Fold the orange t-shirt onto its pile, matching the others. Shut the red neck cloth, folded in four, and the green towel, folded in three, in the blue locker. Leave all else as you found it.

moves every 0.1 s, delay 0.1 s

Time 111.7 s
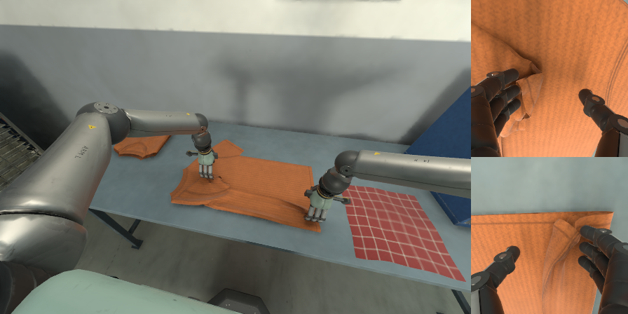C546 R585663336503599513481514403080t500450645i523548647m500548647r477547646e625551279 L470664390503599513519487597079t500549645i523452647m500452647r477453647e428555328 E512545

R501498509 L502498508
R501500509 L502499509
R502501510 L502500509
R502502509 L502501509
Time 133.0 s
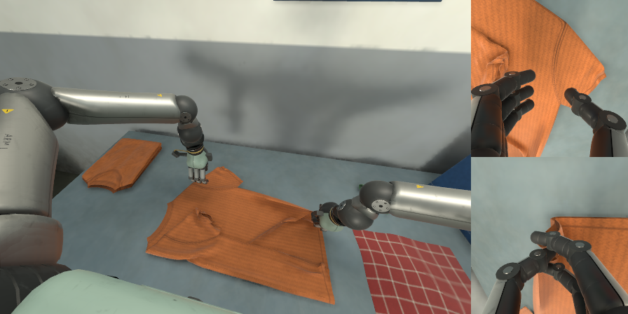C546 R586657319507592538483539409000t500500642i523487640m500513649r477491640e638553261 L470637360501600506519494598044t500531645i523471647m500470647r477470647e410540320 E512545

L511510526498500500500
L511511526498500501500
L510513525
L511515525499500500500
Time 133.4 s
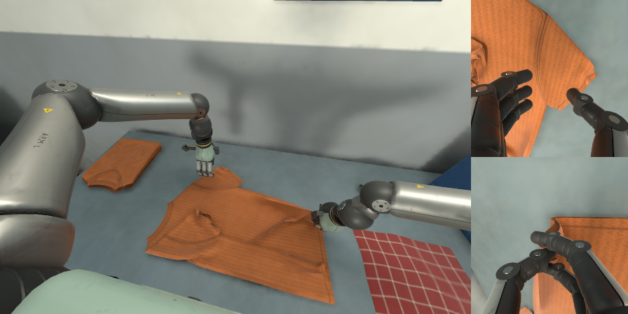C546 R586657319507592538482539409000t500500642i523487640m500513649r477491640e638553261 L475643372500600502519497598046t500532645i523469647m500469647r477469647e422543326 E512545

L510517523498500500500
L509517522498500500500
L509520520499500501500
L508523518499500501500
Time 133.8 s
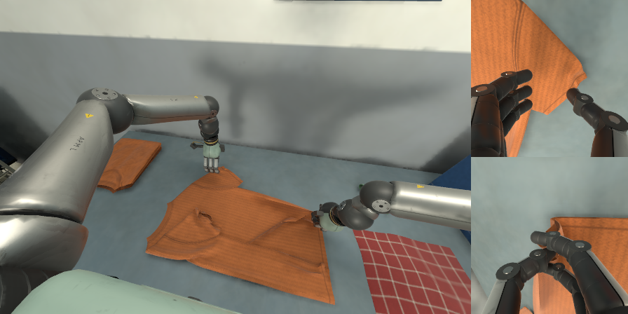C546 R585657319507592538483539409000t500500642i523487640m500513649r477491640e638553261 L480653383499600499519502598046t500532645i523469647m500469647r477469647e436550329 E512545

L507525515499500500500
L504527510499500500500
L501527505
L500522502
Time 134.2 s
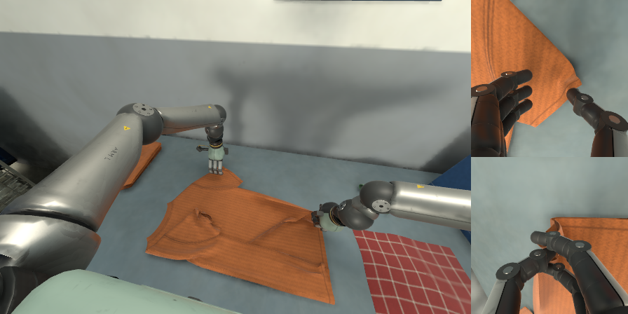C546 R585657319507592538482539409000t500500642i523487640m500513649r477491640e638553261 L481663387499600497519504598046t500532645i523469647m500469647r477469647e448559330 E512545

L499517500
L499511499
L500505499
L499501499500500500500
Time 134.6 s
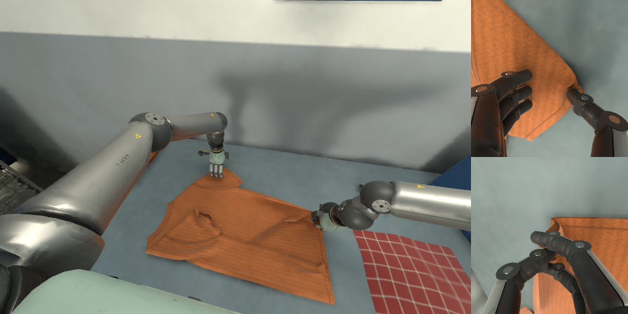C546 R585657319507592538483539409000t500500642i523487640m500513649r477491640e638553261 L482669388499600497519503598046t500532645i523469647m500469647r477469647e451563329 E512545

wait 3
L499499498
hold
L498499497
hold
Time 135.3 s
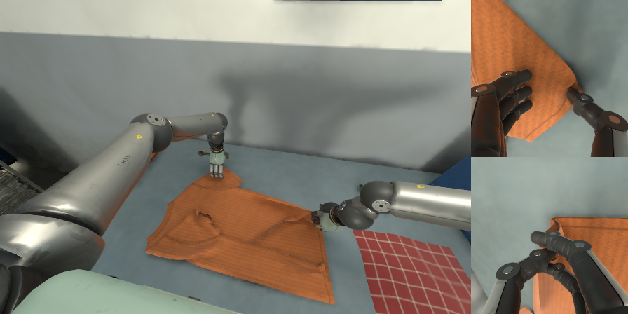C546 R585657319507592538482539409000t500500642i523487640m500513649r477491640e638553261 L482669388499600497519503598046t500532645i523469647m500469647r477469647e451563329 E512545

hold
hold
hold
L499501498
L499502498
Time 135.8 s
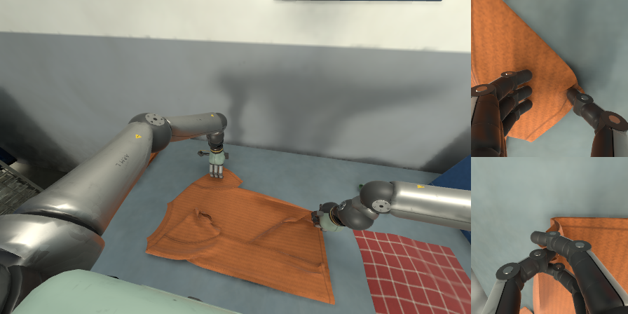C546 R585657319507592538482539409000t500500642i523487640m500513649r477491640e638553261 L481669387499600497519503598046t500532645i523469647m500469647r477469647e450563329 E512545

L499502499
L499501499
L499502498
hold
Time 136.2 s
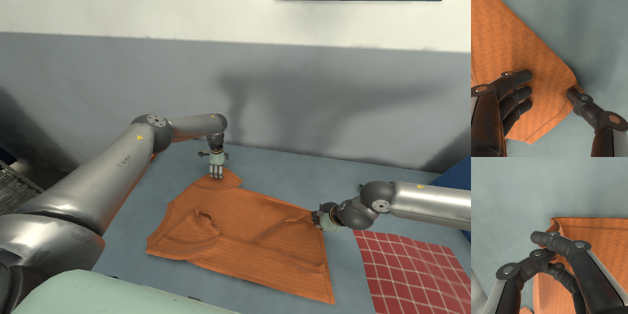C546 R585657319507592538482539409000t500500642i523487640m500513649r477491640e638553261 L481670388499600497519503598046t500532645i523469647m500469647r477469647e451564329 E512545

hold
L499502498t500501500
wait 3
Lt500499500i500502500m500502500r500502500
Lt500496500i500505500m500505500r500505500
hold
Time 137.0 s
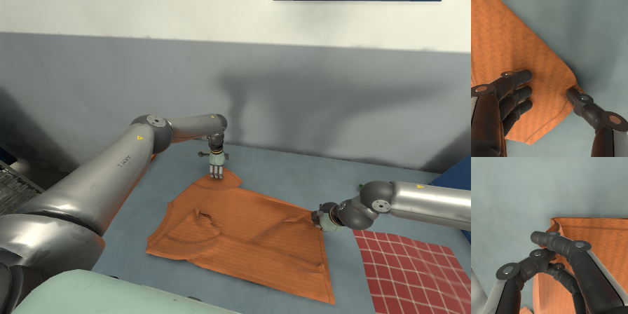C546 R585657319507592538482539409000t500500642i523487640m500513649r477491640e638553261 L481670388499600497519503598042t500531645i523471647m500471647r477472647e451564330 E512545

L499502496t500496500i500505500m500505500r500505500
L498502495t500496500i500505500m500505500r500505500
L498502494t500496500i500505500m500505500r500505500
L498502495t500496500i500505500m500505500r500505500
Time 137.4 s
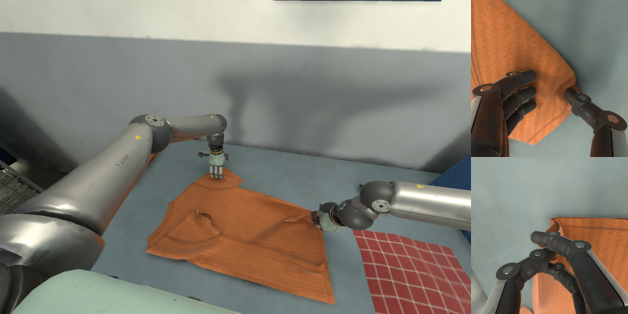C546 R585657319507592538483539410000t500500642i523487640m500513649r477491640e638553261 L481670387499600497519503598034t500528645i523476647m500476647r477477647e449564330 E512545

L498501495t500496500i500505500m500505500r500505500
L498502494t500496501i500505500m500505500r500505500
L498502495t500496501i500505500m500505500r500505500
L498502495t500496500i500505500m500505500r500505500
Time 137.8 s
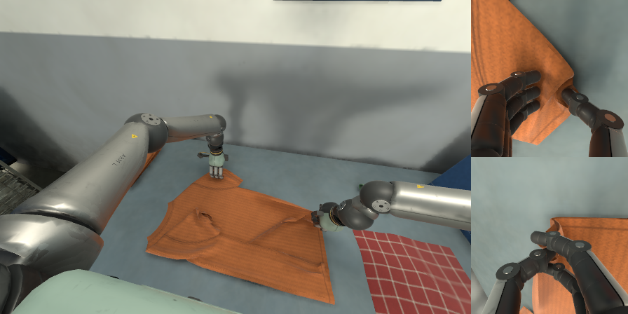C546 R585657319507592538482539409000t500500642i523487640m500513649r477491640e638553261 L481670386499600497519503598025t500524645i523481647m500482647r477482647e447563330 E512545

L498502494t500495500i500505500m500505500r500505500
L498502494t500495500i500505500m500505500r500506500
L498502495t500495500i500505500m500505500r500505500
L498502495t500495500i500505500m500505500r500506500
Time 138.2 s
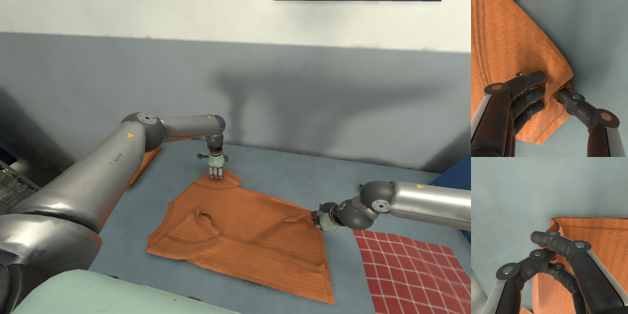C546 R585657319507592538482539410000t500500642i523487640m500513649r477491640e638553261 L481670384499600497519503598014t500519645i523487647m500487647r477488647e446563330 E512545

Lt500496500i500505500m500505500r500506500
Lt500496500i500505500m500505500r500506500
Lt500496501i500505500m500505500r500506500
Lt500496501i500505500m500505500r500506500
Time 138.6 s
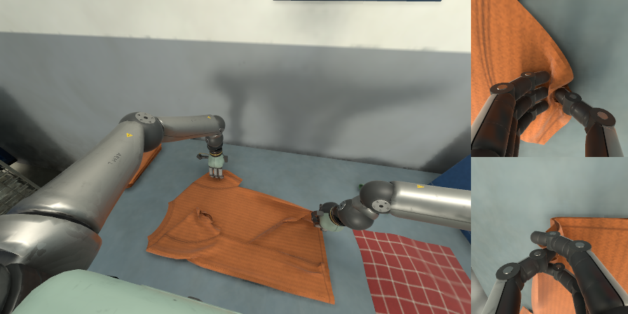C546 R585657319507592538482539410000t500500642i523487640m500513649r477491640e638553261 L481670384499600497519503598005t500515645i523493647m500493647r477494647e445563330 E512545

Lt500495500i500505500m500506500r500506499
L499502498t500494500i500505500m500506499
Lt500497499i500501500m500503499r500502499
Lt500486494i500507497m500509496r500507497
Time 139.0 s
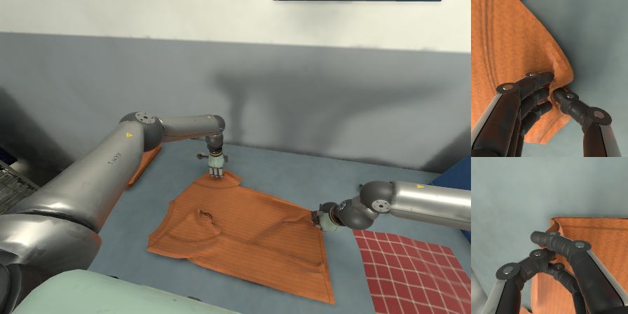C546 R585657319507592538482539410000t500500642i523487640m500513649r477491640e638553261 L481670384499600497519503598002t500514646i523497647m500494648r477499647e445562330 E512545

Lt500475487i500512494m500516493r500513494
L498501498t500470482i500515492m500519490r500516492
L497498497
L495493497i500506496r500507496
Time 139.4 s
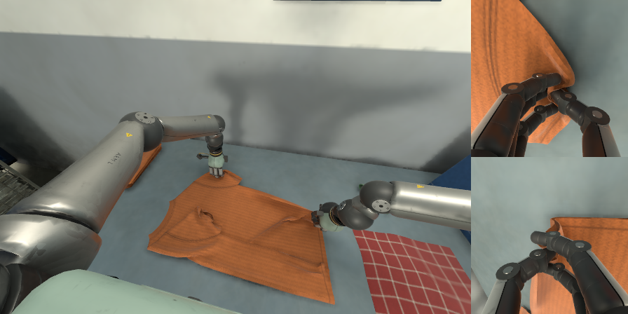C546 R585657319507592538483539409000t500500642i523487640m500513649r477491640e638553261 L480669383499600497520503598000t500508643i523508641m500490649r477510641e444562330 E512545

L494489498t500476485
L492485497t500479487i500501500
L488484496501500500500
L486484495502500499500m500526488
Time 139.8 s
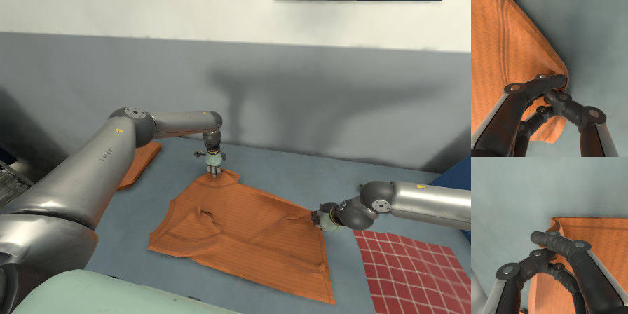C546 R585657319507592538483539409000t500500642i523487640m500513649r477491640e638553261 L476663382499600498520502598000t500502641i523510640m500487650r477511641e439558330 E512545

L486485494502500499500
L488485492502500500500
L491484491502500500500
L492483489503500499500r500503498
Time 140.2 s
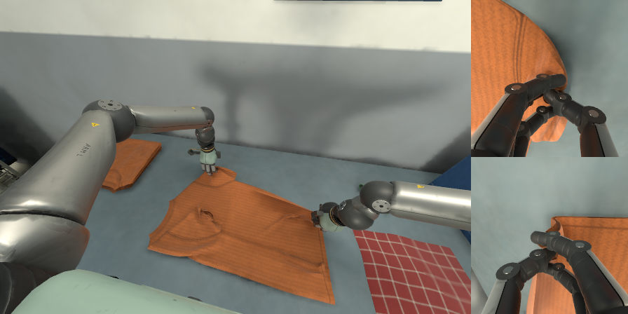C546 R585657319507592538483539409000t500500642i523487640m500513649r477491640e638553261 L472658380500600501520499598000t500502641i523511640m500487650r477511641e429553328 E512545

L493483488
L493484486502500500500
L495484486502500500500
L496486485502500500500
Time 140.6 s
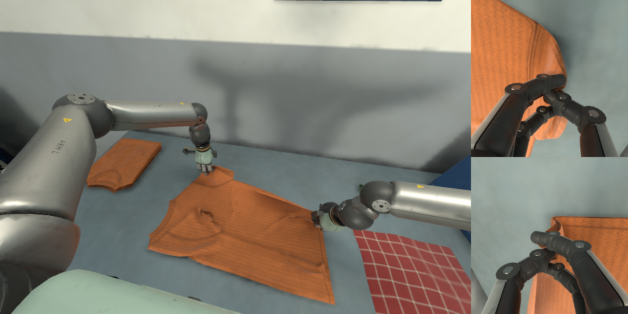C546 R586657319507592538483539409000t500500642i523487640m500513649r477491640e639553261 L470651374501600504520495598000t500502641i523511640m500487650r477511641e419549325 E512545

L496486485
L495487484501500499500
L495487484
L496488483501500500500
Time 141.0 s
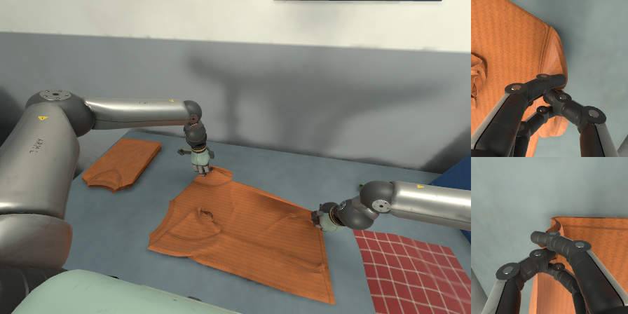C546 R586657319507592538483539409000t500500642i523487640m500513649r477491640e639553261 L468645367502600507520493598000t500502641i523511640m500487650r477511641e412546322 E512545

L497489482501500500500
L496490482
L496491482501500500500e490493494
Re499498503 L496492481
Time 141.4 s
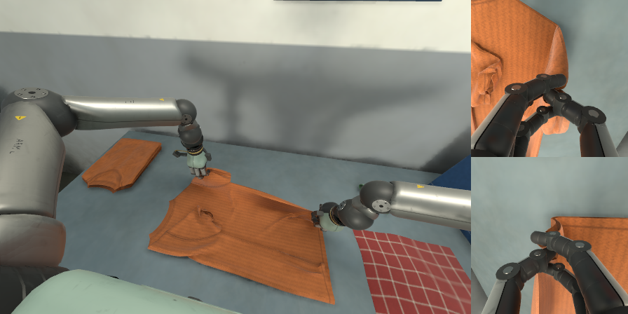C546 R586657319507592538483539409000t500500642i523487640m500513649r477491640e639553261 L467641360502600509520491598000t500502641i523511640m500487650r477511641e406543319 E512545

L495493480
L496494480
L496495480501499500500
L496496481
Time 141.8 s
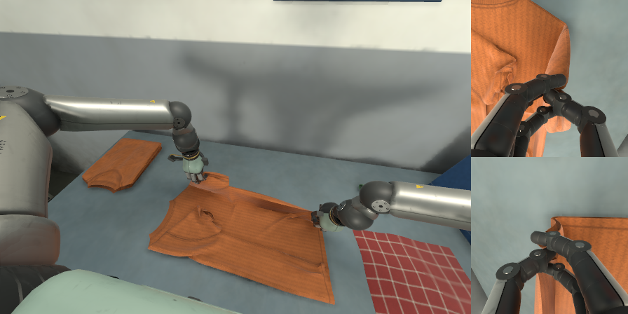C546 R586657319507592538483539409000t500500642i523487640m500513649r477491640e638552261 L465639352502599510519490598000t500502641i523511640m500487650r477512641e402542316 E512545

L496497484
L498498488
L499499492
L499499495
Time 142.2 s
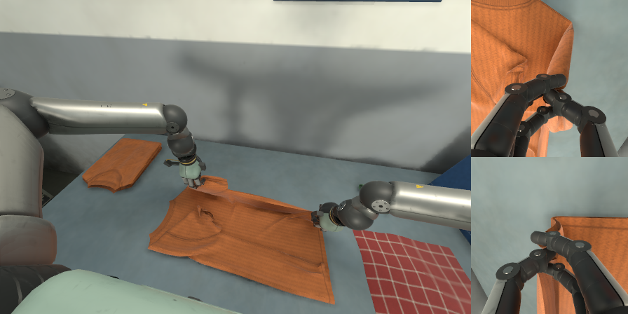C546 R586657319507592538483539409000t500500642i523487640m500513649r477491640e638552262 L464638348502599510519490598000t500502641i523511640m500487650r477512641e399542315 E512545

hold
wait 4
L500499500
hold
hold
